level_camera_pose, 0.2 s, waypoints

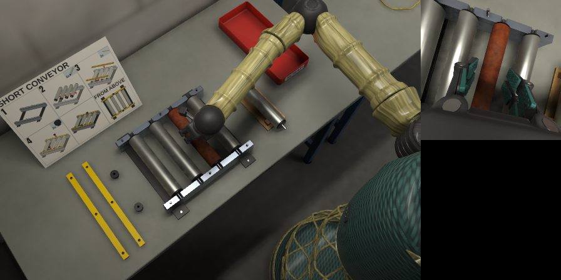R -66 1258 601, -24 92 30, 79 0 62, 61. Base. Camera 1371, -1 91 41, 100 1 0
R483814400476592530579500562061 B500500500

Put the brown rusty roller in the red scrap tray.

R483822400475592529578502562061
